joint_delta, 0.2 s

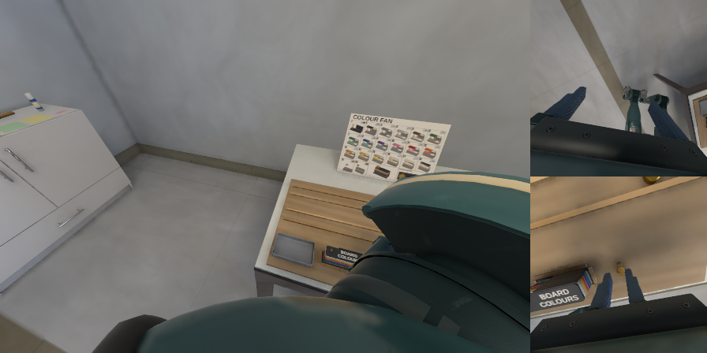R joints 78 129 -132 128 -121 46 61, 77 -465 54, 0 0 -100, -80 -60 0, 24. L joints 140 64 -123 105 113 -98 36, 405 340 400, 0 0 -100, 0 -100 0, 110. Torso joints 342. Base. Head -35 41. Camera 99 -48 612, 62 -43 -66, -57 -82 0

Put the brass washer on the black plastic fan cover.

R511489476485488486506500 B500500500
